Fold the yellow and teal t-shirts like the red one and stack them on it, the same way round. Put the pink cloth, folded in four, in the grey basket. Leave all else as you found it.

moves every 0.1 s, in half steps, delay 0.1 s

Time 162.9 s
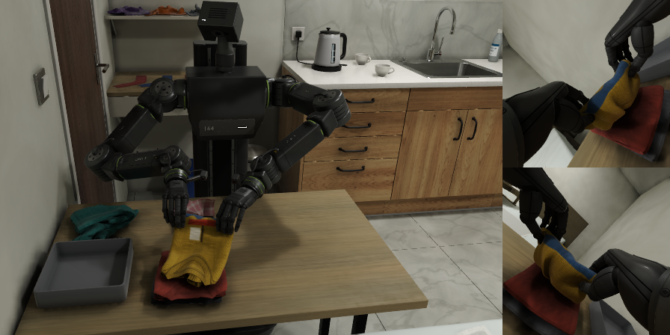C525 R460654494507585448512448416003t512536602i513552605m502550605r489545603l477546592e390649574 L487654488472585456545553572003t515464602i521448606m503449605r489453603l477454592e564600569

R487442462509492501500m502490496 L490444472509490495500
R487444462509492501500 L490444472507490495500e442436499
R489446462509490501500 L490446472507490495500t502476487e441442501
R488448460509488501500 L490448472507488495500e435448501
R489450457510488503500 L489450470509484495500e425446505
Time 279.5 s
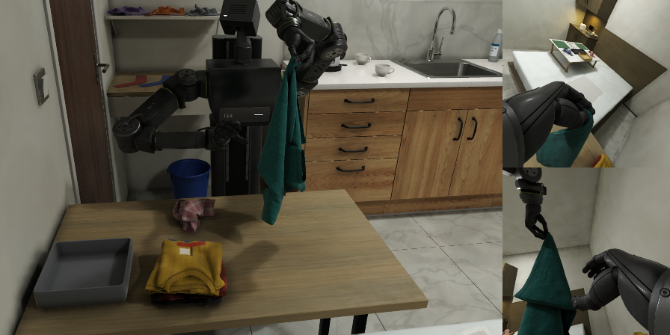C525 R498616551569501427456421457045t513510605i518568605m503568605r490569603l477570592e403636603 L528556523461547421408477532000t509454600i520456604m502448607r490458602l477456592e568558619

R541510503459516510500e558564503
R539510501459518510500e559560505
R540510501459518510500e559554505
R540510499461518509500e557540499
R540508501461516509500e555528494
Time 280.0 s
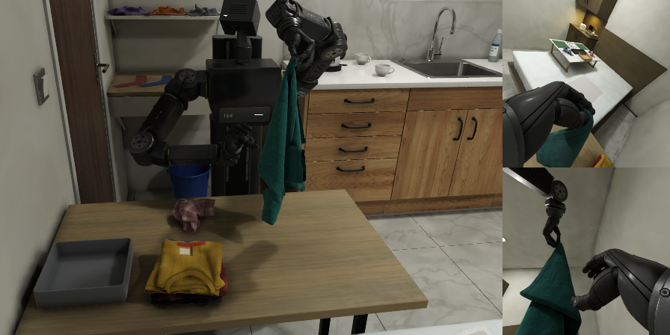C525 R505617550560485421458410485045t513510605i518568605m503568605r490569603l477570592e414649604 L528556523461547421408477532000t509454600i520456604m502448607r490458602l477456592e568558619

R540508499461516509500e555524494
R540506499459516510500e556526497
R542506498462518511500e559528500
R544506498463522511500e565528503
R545506497468526511500e568522500
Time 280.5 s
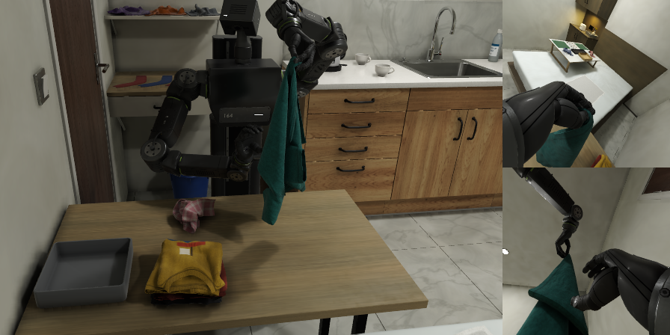C525 R513618550552468421464408514045t513510605i518568605m503568605r490569603l477570592e425654603 L528556523461547421408477532000t509454600i520456604m502448607r490458602l477456592e568558619

R546504492468528511500e571518498
R548504492470530511500e577516501
R549504489469530509500e581516501
R550504487469530509500e584510503
R549506483470530511500e583500496
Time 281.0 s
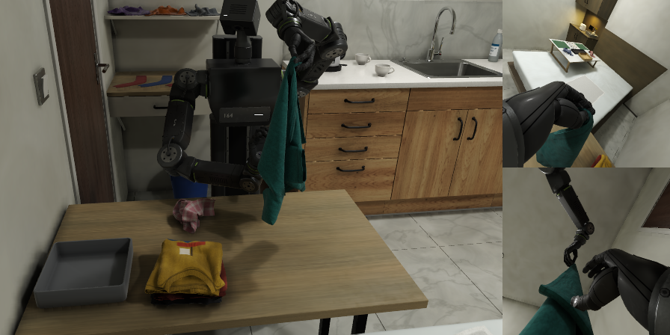C525 R522619548539453421476412540045t513510605i518568605m503568605r490569603l477570592e439658603 L528556523461547421408477532000t509454600i520456604m502448607r490458602l477456592e568558619

R550504480472530510500
R547504477472530510500e584480492
R544502474471530508500e588476492
R541500471471530508500e592472496
R538494470474526509500t500501500r500499500e600476508
